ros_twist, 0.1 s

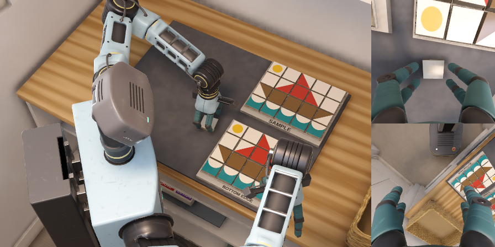R 372 -175 335, 0 0 -100, 0 100 0, 112, tips 19 -66 131, 19 66 131, -19 66 131, -19 -66 131. L 332 292 44, 0 0 -100, -59 -80 0, 54, tips 18 35 130, 19 -35 131, -19 -35 131, -19 35 131. Base. Camera 76 -668 1509, 10 54 -83, 97 -24 -4

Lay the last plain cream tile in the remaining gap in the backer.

right_twist: {linear: {x: 0.000, y: 0.000, z: 0.000}, angular: {x: 0.00, y: 0.00, z: 0.00}}
right_gripper: {position: 0.112}
right_thumb: {thumb_x: 0.000, thumb_y: 0.000, thumb_z: 0.000}
right_index: {index_x: 0.000, index_y: 0.000, index_z: 0.000}
right_middle: {middle_x: 0.000, middle_y: 0.000, middle_z: 0.000}
right_ring: {ring_x: 0.000, ring_y: 0.000, ring_z: 0.000}
left_twist: {linear: {x: -0.001, y: -0.001, z: -0.032}, angular: {x: 0.00, y: 0.00, z: 0.00}}
left_gripper: {position: 0.054}
left_thumb: {thumb_x: 0.000, thumb_y: 0.000, thumb_z: 0.000}
left_index: {index_x: 0.000, index_y: 0.000, index_z: 0.000}
left_middle: {middle_x: 0.000, middle_y: 0.000, middle_z: 0.000}
left_ring: {ring_x: 0.000, ring_y: 0.000, ring_z: 0.000}
cmd_vel: {linear: {x: 0.000, y: 0.000}, angular: {z: 0.00}}
